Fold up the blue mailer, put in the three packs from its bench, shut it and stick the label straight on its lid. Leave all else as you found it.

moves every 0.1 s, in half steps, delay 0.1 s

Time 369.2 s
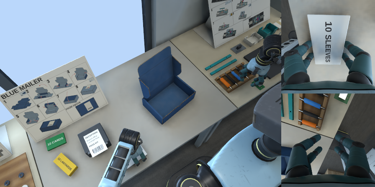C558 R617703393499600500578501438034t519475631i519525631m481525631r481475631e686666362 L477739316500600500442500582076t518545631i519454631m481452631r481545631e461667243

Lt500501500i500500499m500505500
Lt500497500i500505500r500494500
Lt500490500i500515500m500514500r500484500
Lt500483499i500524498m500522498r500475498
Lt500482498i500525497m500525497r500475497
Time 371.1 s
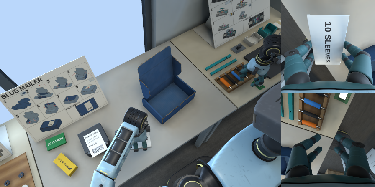C558 R617703393499600500578501438034t519475631i519525631m481525631r481475631e686666362 L484714325500600499488501599069t518542631i519457631m481456631r481542631e457662256

L562500567502612499500
L567498571502606499500
L578498577502594499500e515492615
L589496584502564499500e524490624
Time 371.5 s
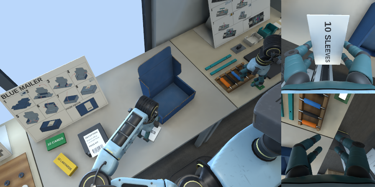C558 R617703393499600501578501438034t519475631i519525631m481525631r481475631e686666362 L496714338500600499557501582069t518542631i519457631m481456631r481542631e457661273

L598496588502534499500e537488630
L605496591e549492630
L604494593e560494625
L589494603e569492617
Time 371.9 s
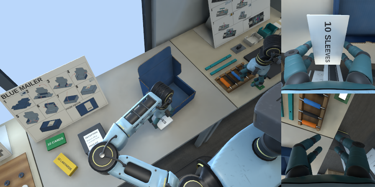C558 R617703393499600500578501438034t519475631i519525631m481525631r481475631e686665362 L511714352500600499578501563069t518542631i519457631m481456631r481542631e462660294

L566492615
L540490626
L520494628
L507512604
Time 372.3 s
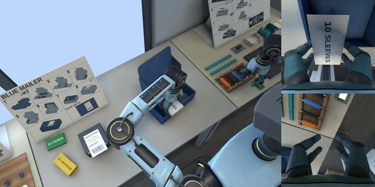C558 R617703393499600501578501438034t519475631i519525631m481525631r481475631e686666362 L523713370500600498578501562069t518542631i519457631m481456631r481542631e474658313

L502528572
L500528538
L498518515
hold
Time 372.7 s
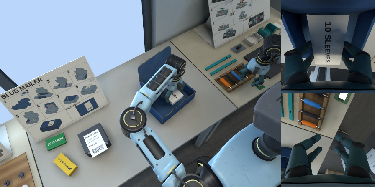C558 R617703393499600500578501438034t519475631i519525631m481525631r481475631e686666362 L525715384500600498578501562069t518542631i519457631m481456631r481542631e483660321

hold
hold
L499498498
L499512498
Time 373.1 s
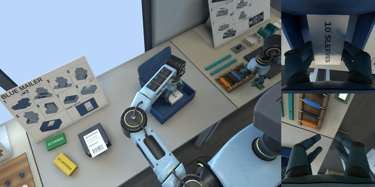C558 R617703393499600500578501438034t519475631i519525631m481525631r481475631e686666362 L524717386500600500578500563069t518542631i519457631m481456631r481542631e483661321

L500536496
L501562494
L500580496
L500584496
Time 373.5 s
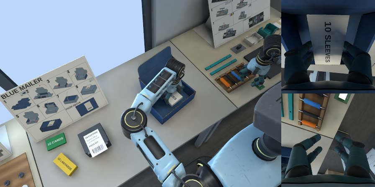C558 R617703393499600500578501438034t519475631i519525631m481525631r481475631e686666362 L524722385500600500578500563069t518542631i519457631m481456631r481542631e483663321

L498576497
L500560496
L500546496
L501528497
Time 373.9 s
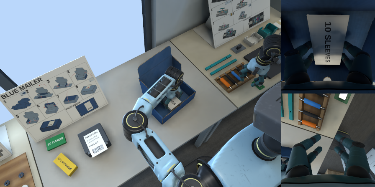C558 R617703393499600500578501438034t519475631i519525631m481525631r481475631e686666362 L524736385500600499578500563069t518542631i519457631m481456631r481542631e484669321

L499514498
L499504498
hold
hold
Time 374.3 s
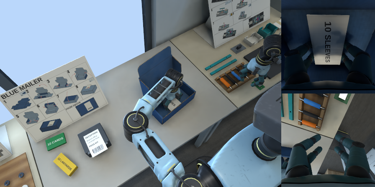C558 R617703393499600500578501438034t519475631i519525631m481525631r481475631e686666362 L524738385500600500578500563069t518542631i519457631m481456631r481542631e484671322

hold
hold
hold
L498498497
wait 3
Lt500488500i500519499m500519499r500483499
Lt500496500i500507500m500506500r500494500
L499496498t500501500i500499500m500499500r500501500
L499490498t500502500i500497500m500497500r500503500
L501458497t500502500r500502500
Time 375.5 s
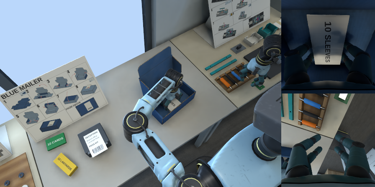C558 R617703393499600500578501438034t519475631i519525631m481525631r481475631e686666362 L524738385500600500578500563072t518543631i519455631m481455631r481543631e484671321

L501420494
L502386485
L505372469i500501500m500502500
L504398430
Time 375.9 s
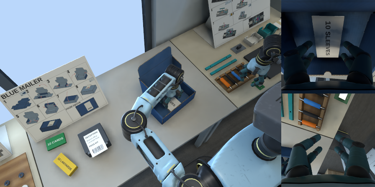C558 R617703393499600500578501438034t519475631i519525631m481525631r481475631e686666362 L524728385500600500578500563075t518545631i519453631m481453631r481545631e482666321

L500434392
L477470366i500501500
L450488362
L419496369
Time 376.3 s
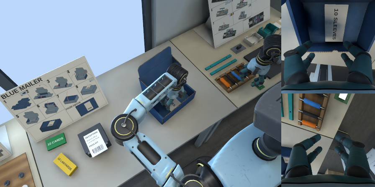C558 R617703393499600500578501438034t519475631i519525631m481525631r481475631e686666362 L525715374500600501578500563075t518545631i519454631m481455631r481545631e474660312

L399500381
L382502396497492499500e440500361
Re499500503 L373504411496482500500
L362504432497466499500
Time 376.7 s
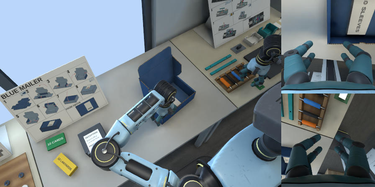C558 R617703393499600500578501438034t519475631i519525631m481525631r481475631e686666362 L509714351500600501577499564074t518545631i519454631m481455631r481545631e461660291

L352502454497452499500
L346504470498440501500
L343504477498434501500
L342504480498432501500
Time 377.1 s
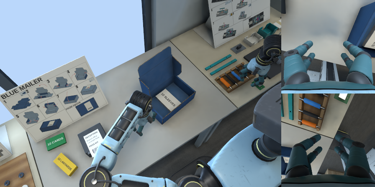C558 R617703392499600500578501438034t519475631i519525631m481525631r481475631e686666362 L486715343501600501561499580074t518545631i519454631m481455631r481545631e457661272

L344502479498432501500
L344502479498432501500
L342504480499432503500
L342504480499432503500
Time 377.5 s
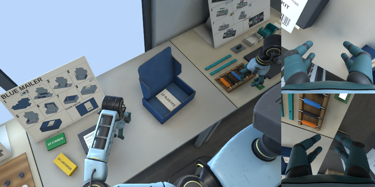C558 R617703392499600500578501438034t519475631i519525631m481525631r481475631e686666362 L461715340501600500526500596074t518545631i519454631m481455631r481545631e456662263

L342504480499434503500
L342502480499434503500
L346504479499434503500
L364502480500440504500
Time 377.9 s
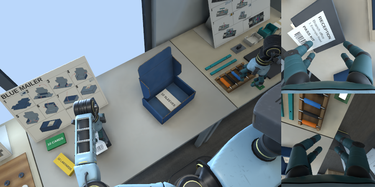C558 R617703392499600501578501438034t519475631i519525631m481525631r481475631e686666362 L438716338501600500494500600074t518545631i519454631m481455631r481545631e456663264

L389502484500450504500
L427500488500468504500
hold
hold
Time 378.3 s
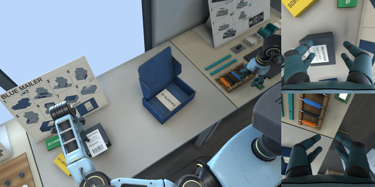C558 R617703392499600501578501438034t519475631i519525631m481525631r481475631e686666362 L416716335501600500462500593074t518545631i519454631m481455631r481545631e456663270

hold
hold
hold
hold
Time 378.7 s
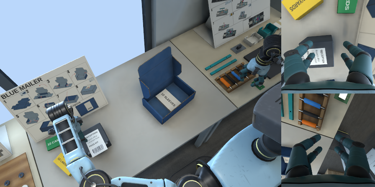C558 R617703392499600500578501438034t519475631i519525631m481525631r481475631e686666362 L413716334500600500458500591074t518545631i519454631m481455631r481545631e456663271

hold
L503500501
hold
hold
L502498499
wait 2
B502503500
